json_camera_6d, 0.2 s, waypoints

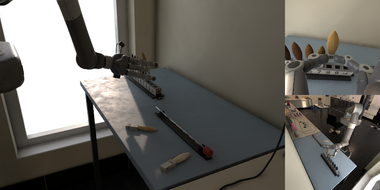R 15 -127 1249, 91 10 40, 37 23 -90, 12, tips 0 -22 158, 30 126 156, 0 14 160, -30 120 161. Camera 500, -2 -92 -40
{"arm": {"position": [0.015, -0.127, 1.249], "rotation": [0.180, -0.969, -0.169, 0.367, 0.226, -0.902], "gripper": 0.012, "thumb": [0.000, -0.022, 0.158], "index": [0.030, 0.126, 0.156], "middle": [0.000, 0.014, 0.160], "ring": [-0.030, 0.120, 0.161]}}

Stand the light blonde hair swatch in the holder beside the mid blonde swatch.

{"arm": {"position": [0.016, -0.117, 1.253], "rotation": [0.164, -0.971, -0.174, 0.356, 0.223, -0.907], "gripper": 0.000, "thumb": [0.000, -0.011, 0.152], "index": [0.030, 0.126, 0.155], "middle": [0.000, -0.003, 0.151], "ring": [-0.030, 0.124, 0.157]}}
